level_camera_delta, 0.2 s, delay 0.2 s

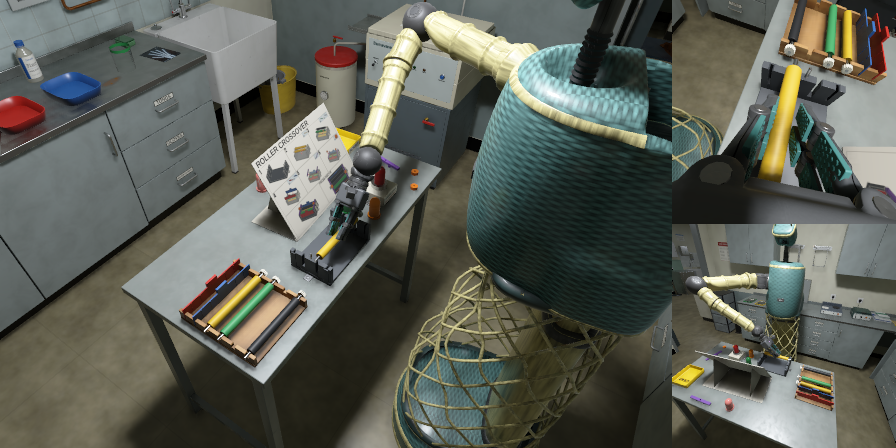R 5 995 992, -39 72 -58, -83 0 56, 24. Base. Camera 1105, 0 70 72, 100 0 0

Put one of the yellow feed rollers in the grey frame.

R500532500500500500476 B500500500
